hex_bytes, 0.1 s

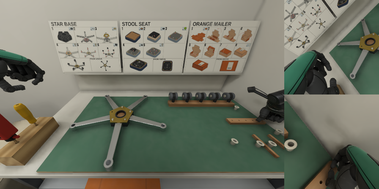R 657 412 365, -5 100 -1, 94 5 34, 0, tips 17 35 106, 19 56 107, 6 43 67, -10 40 59, -21 40 54. L -359 147 268, 0 100 0, -20 0 -98, 10, tips 17 -29 107, 18 -65 107, 7 -43 74, -10 -40 66, -21 -39 59. Base. Head 0 20. Camera 434, 0 54 84, 100 0 0

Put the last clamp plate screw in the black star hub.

800800800800800800FFF800800800800800800800800800800800800800800800800800800800800800E44800800800800800800800800800800800800800800800800800800800800
